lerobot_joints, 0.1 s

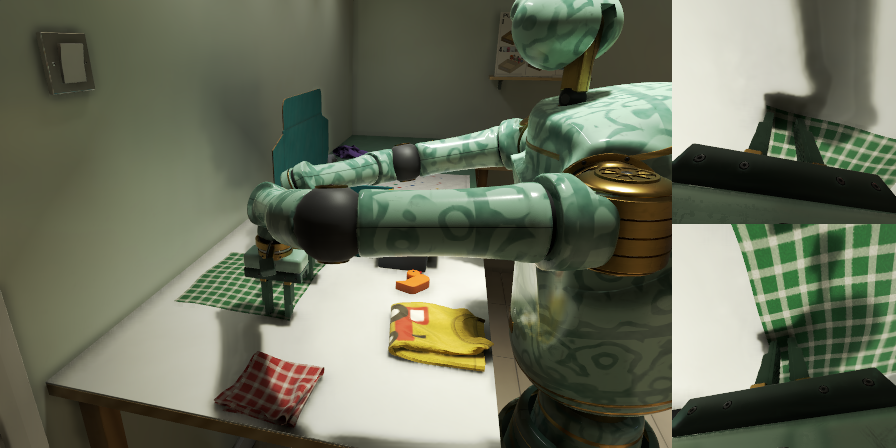R joints 87 18 -79 75 109 -112 1, 588 -90 793, 0 -1 -100, 100 2 0, 12. L joints 103 14 -104 72 -113 90 122, 588 64 793, 0 -1 -100, 100 0 0, 29. Torso joints 210. Base. Camera 284 767 1266, 24 -90 -37, -97 -26 0
{"right_j1.pos": 87.3, "right_j2.pos": 17.8, "right_j3.pos": -79.1, "right_j4.pos": 75.4, "right_j5.pos": 109.0, "right_j6.pos": -112.0, "right_j7.pos": 1.5, "right_grip.pos": 11, "left_j1.pos": 102.6, "left_j2.pos": 13.7, "left_j3.pos": -104.2, "left_j4.pos": 72.3, "left_j5.pos": -113.2, "left_j6.pos": 89.6, "left_j7.pos": 122.1, "left_grip.pos": 26, "t1.pos": 210.3, "forward.pos": 0.0, "left.pos": 0.0, "turn_left.pos": 0.0}

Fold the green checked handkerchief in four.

{"right_j1.pos": 87.3, "right_j2.pos": 17.4, "right_j3.pos": -79.7, "right_j4.pos": 76.8, "right_j5.pos": 109.2, "right_j6.pos": -112.1, "right_j7.pos": 3.3, "right_grip.pos": 11, "left_j1.pos": 102.6, "left_j2.pos": 15.9, "left_j3.pos": -104.4, "left_j4.pos": 75.6, "left_j5.pos": -113.5, "left_j6.pos": 89.5, "left_j7.pos": 123.3, "left_grip.pos": 26, "t1.pos": 210.0, "forward.pos": -0.1, "left.pos": -0.1, "turn_left.pos": 0.0}
